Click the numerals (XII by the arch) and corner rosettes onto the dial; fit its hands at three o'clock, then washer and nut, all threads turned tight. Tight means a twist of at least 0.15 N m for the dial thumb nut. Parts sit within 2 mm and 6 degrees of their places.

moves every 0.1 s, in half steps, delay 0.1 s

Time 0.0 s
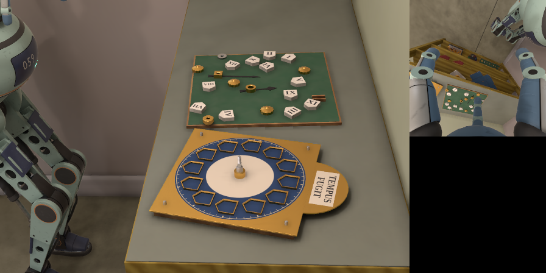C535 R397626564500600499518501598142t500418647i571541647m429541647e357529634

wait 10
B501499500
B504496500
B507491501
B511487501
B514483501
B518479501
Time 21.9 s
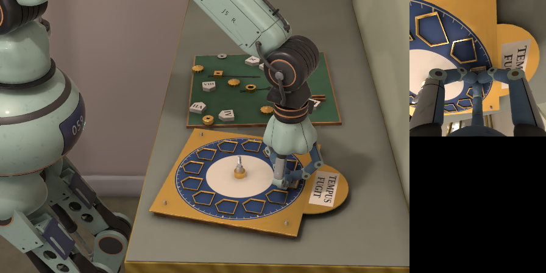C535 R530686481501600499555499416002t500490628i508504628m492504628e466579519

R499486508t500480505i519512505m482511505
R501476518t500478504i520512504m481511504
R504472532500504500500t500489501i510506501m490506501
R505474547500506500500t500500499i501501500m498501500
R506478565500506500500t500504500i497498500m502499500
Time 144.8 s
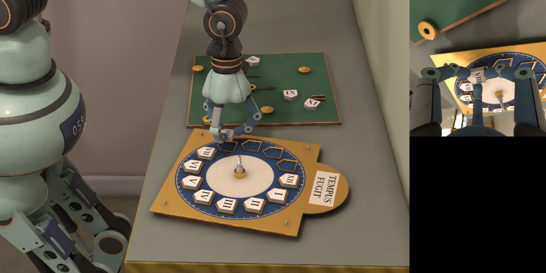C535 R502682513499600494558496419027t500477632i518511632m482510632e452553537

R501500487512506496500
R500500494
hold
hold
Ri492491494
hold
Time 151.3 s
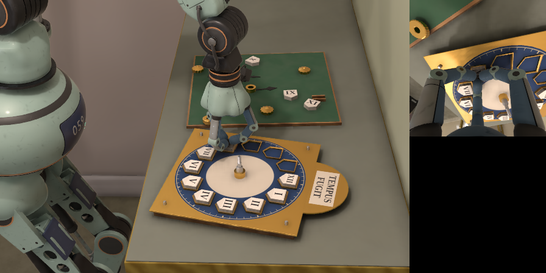C535 R502686511500600500553499415007t500488632i510506632m490505632e454555534

R500532500
R500538500t500500501i499499500m501500500
R500540500t500503499i495497498m505498498
R500542500501500503500t500506498i492495496m508496496
R500540500i492495497m508495497
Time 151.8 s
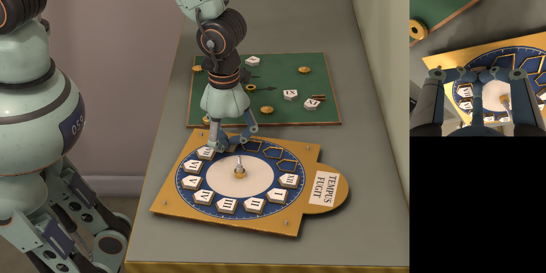C535 R502687511501600499553499415003t500490627i508505627m492505627e455556533

R500538500i494496499m506497499
Rm506498500
hold
R500536500
R500528500t500501503i497498502m503500502
R500518500t500496505i502501505m497503505
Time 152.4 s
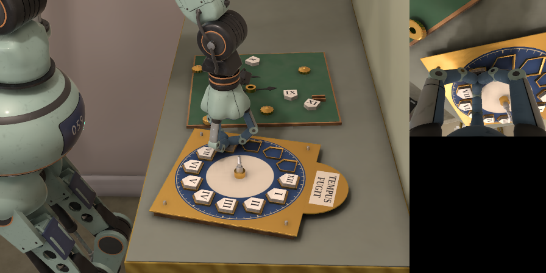C535 R502687511501600500553499415001t500491626i508504626m493503626e455556533

R500506500t500493506i506503506m494505506
R500494500t500487506i511506506m489508506
R504482506t500478507i519511506m482512506
R509474515500502500500t500479505i518511503m484510503
R518472525t500492501i508505501m492505501
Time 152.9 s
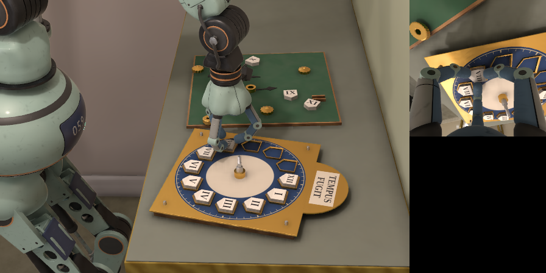C535 R503684512500600500553500415032t500474634i521512633m480511633e454555534

R526478536500504500500t500502499i501501500m499501500
R537484552500506500500t500505498i497499500
R548488562500508500500
R556492574500508500500
R563496584500510500500
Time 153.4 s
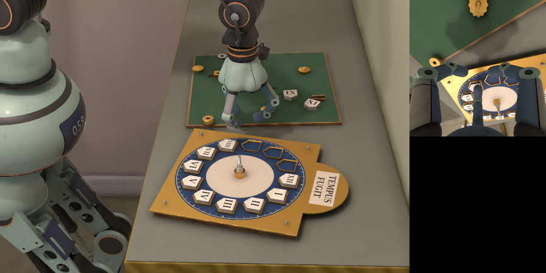C535 R514679527500600500547500412039t500473633i523514633m476514633e456555543

R566500589500510500500
R564502588500510500500
R563504586501510498500
R560504582503510499500
R550506570502508501500
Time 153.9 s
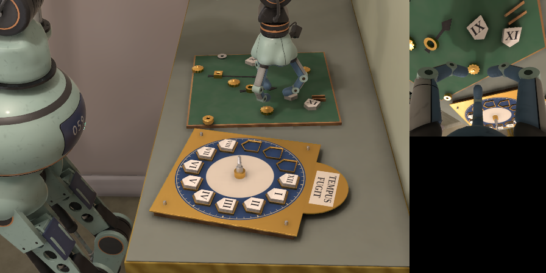C535 R532679551500600500538500408038t500473633i523514633m476514633e464562553

R542508556500506500500
R531508541
R522506530501502498500
R513504516
R506504507
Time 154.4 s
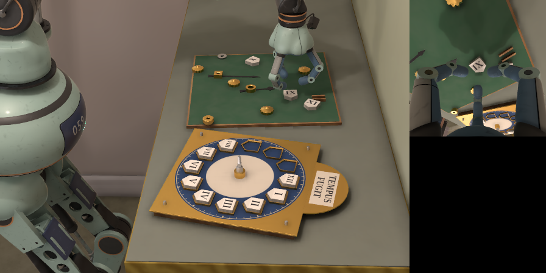C535 R539680561500600500535500406038t500473633i523514633m476514633e469568558

hold
hold
R500500500500502500500
hold
hold
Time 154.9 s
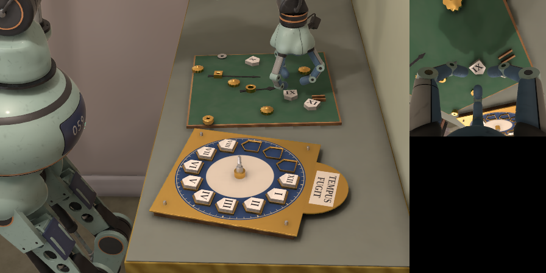C535 R540681562500600500535500406038t500473633i523514633m476514633e469568559

hold
R497510501
R498520499
R500524500
R501526498
R500526500500502500500
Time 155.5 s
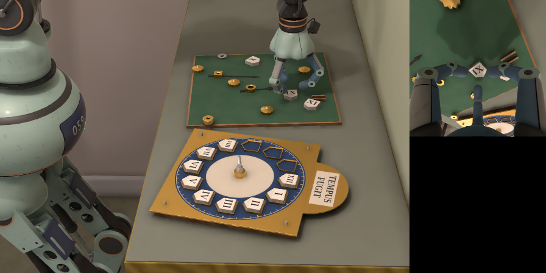C535 R539685562500600500534500406038t500473633i523514633m476514633e471571559

R500524500
R500516500
R500508500
hold
R500502500
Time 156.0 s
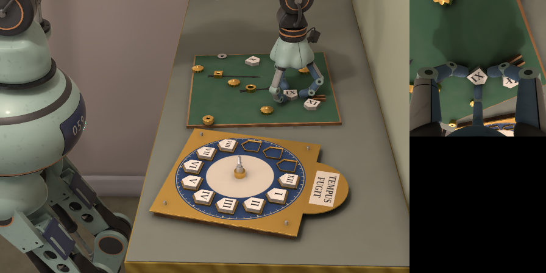C535 R539689562500600500534500406038t500473633i523514633m476514633e472573559

Rt500505500i495497500m505497500
hold
Rt500504500i495497500m505497500
Rt500503500i495497500m505497500
Rt500500499i497498498m503498498
Rt500503497i493496495m507496495
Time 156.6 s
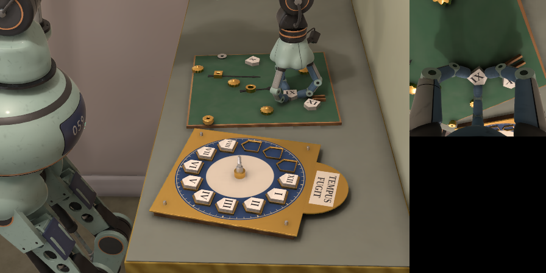C535 R540689561500600500534500406028t500477633i519511634m481511634e472573559

Rt500506495i490494492m510494492
Rt500507496i490494493m510494493
hold
R500496500m510495494
R500492500i490495494
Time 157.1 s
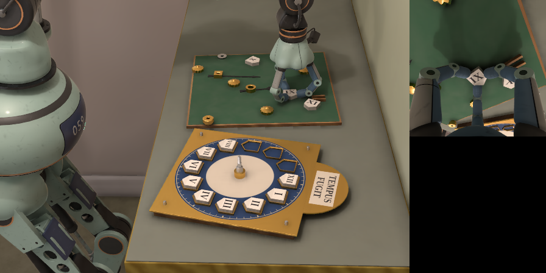C535 R539689562500600500534500406027t500477632i518510632m481510632e472573559

R500488500
R500484500
R500482500
R500482500
R500486500
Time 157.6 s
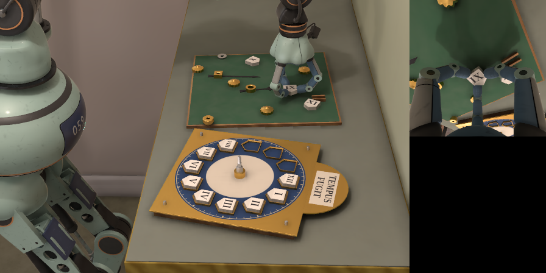C535 R539686561500600500534500406027t500477632i518510632m481510632e471570559

R500490500
hold
R500498500
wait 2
R499500497500504500500
R498498495500510500500
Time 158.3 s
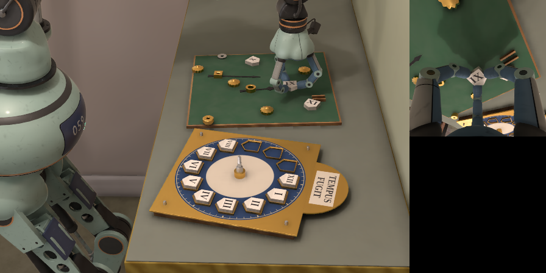C535 R539684561500600500533500406027t500477632i518510632m481510632e470570558

R497496492500518500500
R494496487500526500500
R492498482500534500500
R487498478500538500500
R485496472500538500500
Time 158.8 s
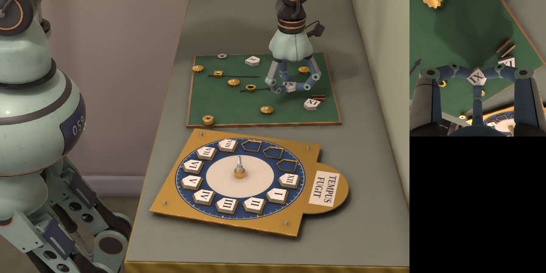C535 R538683558500600500511500401027t500477632i518510632m481510632e469568556

R484494470500538500500
R482494465500538500500
R482496460497538501500
R477496454499538502500t500507495i491495494m509494494
R477494450500540500500
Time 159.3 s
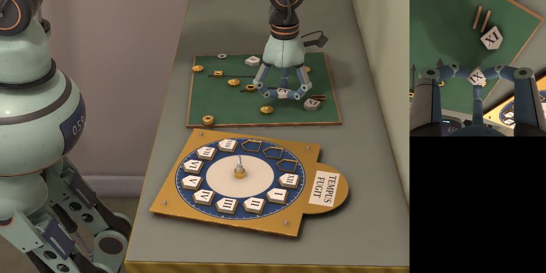C535 R533682549500600500475500403027t500477632i518510632m481511632e466564551

R475494449500540500500
R473496448497538501500
R474498446497538501500
R474498446500538500500
R474498446500538500500
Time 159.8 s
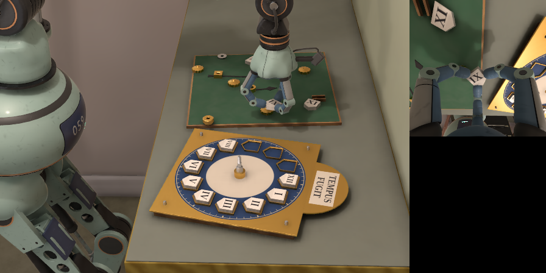C535 R526681534500600500441500419027t500477632i518510632m481510632e462561545

R473498448500538500500
R474500451499538502500
R477502454499538502500
R480502458498540499500i492495495m509493494
R481502462498540499500
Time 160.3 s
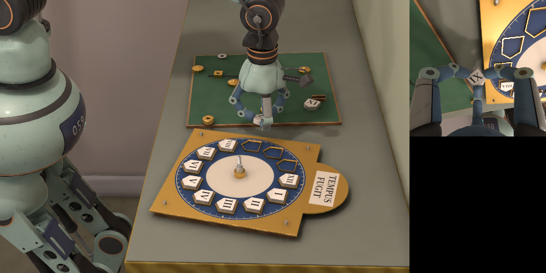C535 R519681521500600500416500445027t500477632i518510632m481510632e459559539

R483502467500538500500
R485504472499538502500
R488504476499538502500
R490506481500536500500
R493506486498528499500
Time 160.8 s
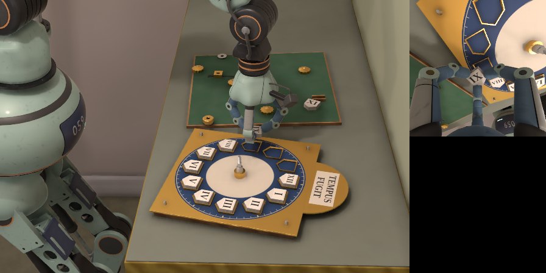C535 R515682513500600500402500479027t500477632i518510632m481510632e458559535

R496506490498520499500
R499506493500512500500
R499506497500506500500
R500504500
R500504500
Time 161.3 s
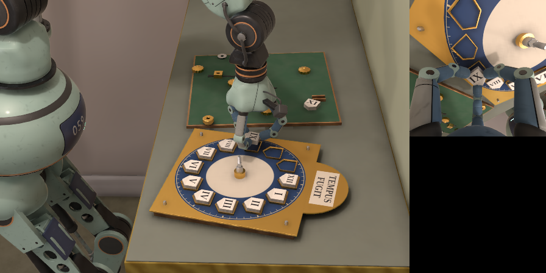C535 R514683511500600500400500493027t500477632i518510632m481510632e458559534

hold
hold
hold
Rt500508496i492495496m509492494
hold
hold
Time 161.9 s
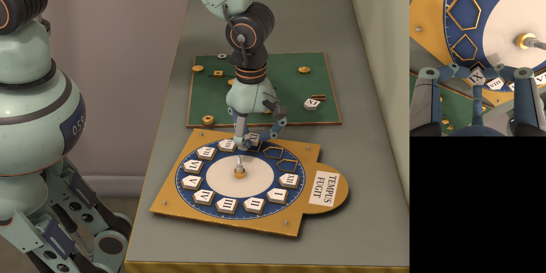C535 R514684511500600500400500493027t500476632i517509632m481510632e458560534

R500504500
R500506500
R500508500500502500500
R498508499
R498506499
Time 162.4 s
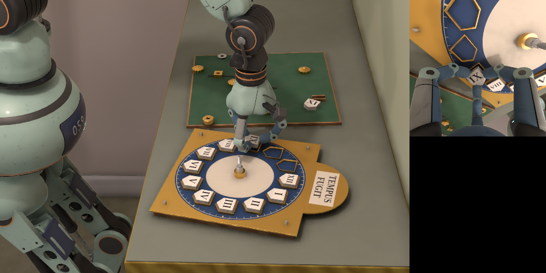C535 R514686511500600500400500494027t500476632i517509632m481510632e459560534

R500506500
hold
R500504500t500506496i495497497m507494496
Rt500502499i498499499m502498499
Rt500499500i501501500m499500500
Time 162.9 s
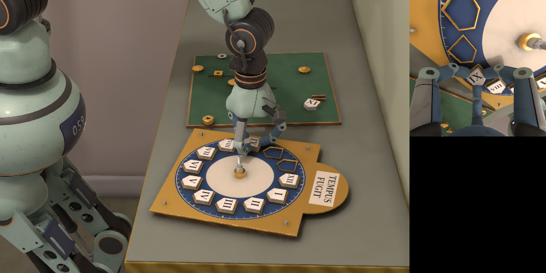C535 R514687510500600500400500494027t500476632i517509632m481510632e459561533

Rt500497500i503502500m497502500
Rt500497500
hold
Rt500501500i502502500
Rt500501500m500501500
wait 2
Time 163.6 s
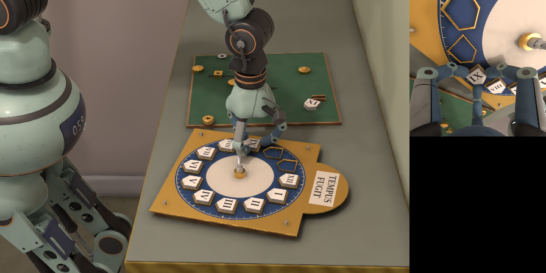C535 R514687510500600500400500494034t500474632i521512632m478512632e459561533

R500494500
R500488500
R502486501
R502490501
R502494501
hold
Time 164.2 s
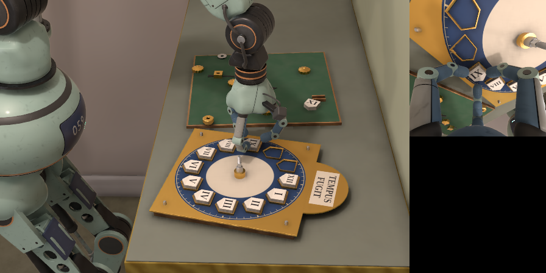C535 R514684511500600500400500494035t500474632i522512632m478512632e458560534

hold
Rt500506500i495497500m505498500
Rt500512500i490494500m510495500
Rt500512500i490494500m510494500
Rt500499500i499499499m501499499
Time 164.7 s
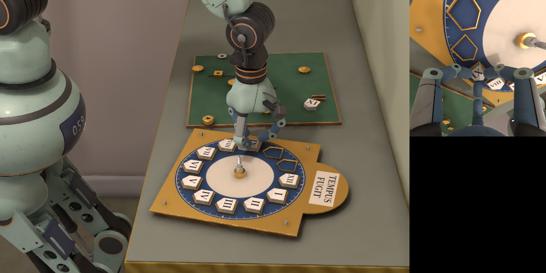C535 R515684511500600500400500494016t500485632i514508633m486508633e458560534

Rt500501498i496498497m505497497
Rt500503500i497499500m503499500
Rt500503501
Rt500503501
Rt500502499i497498498m504498498
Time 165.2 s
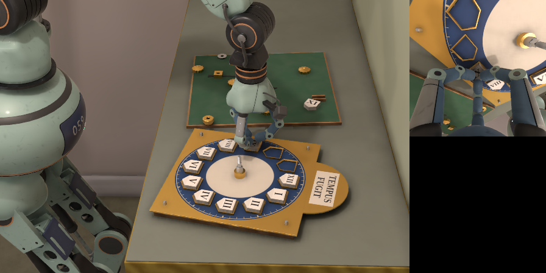C535 R515684511500600500400500494007t500488632i509506631m491506631e458560534

Rt500500499i500499500m500499500
Rt500501501i501500501
R500504500t500500501
R500508500m499501501
R500510500
R500512500
R499518502
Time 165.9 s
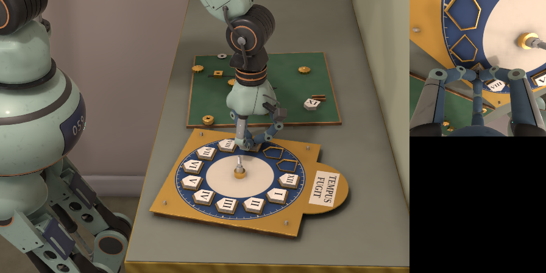C535 R515685511500600500400500494008t500488632i510506632m490506632e459561534

R499526502
R499532502i500500501
R497538501t500502500i497498499m503498499
R497542501t500504499i493496497m506496497
R497544501t500506498i491494496m509494496
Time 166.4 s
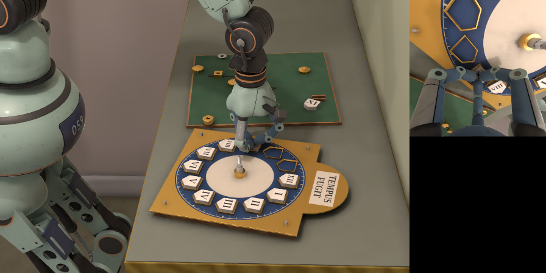C535 R515686511502600499400501494006t500489629i509506629m491506629e460561533

hold
hold
R497530501i494496499
R497522501t500501502i496498501m503499501
R497510501t500496504i502501504m498503504
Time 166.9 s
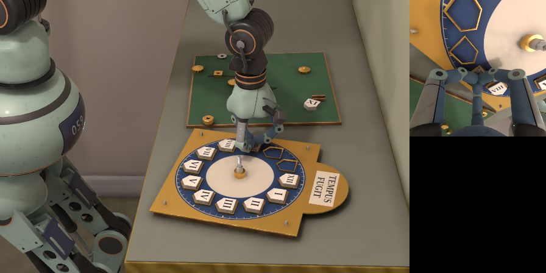C535 R515687511501600499400501494001t500491627i508505627m493503627e460562533

R497498501t500489505i509505505m490507505
R499486504501496503500t500480505i517510505m484511505
R500476504502492501500t500479505i519511504m484510504
R501470509500484500500t500488502i510506502m491505502
R500472511500476500500t500499500i502501500
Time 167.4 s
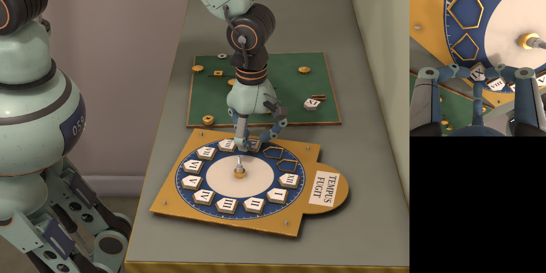C535 R515683511500600500401500490039t500471633i524514633m478513633e458559535

R500476515500468500500t500503499m499500500
R501478520500464500500
R500482526500462500500
R503484529502462501500
R504486534502460501500
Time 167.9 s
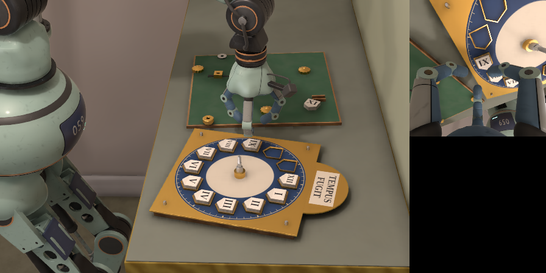C535 R515677517500600500409500459039t500473633i524514633m476513633e455555538

R502488538500460500500
R501490541500462500500
R504490545500462500500
R502494548502462501500
R503496553502460501500
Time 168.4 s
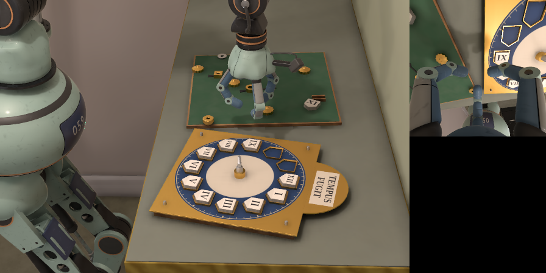C535 R516674528500600500430500429039t500473633i524514633m476513633e454552544

R505496558500462500500
R505496562500462500500
R504498566500460500500
R503500568502460501500
R505502569502462501500
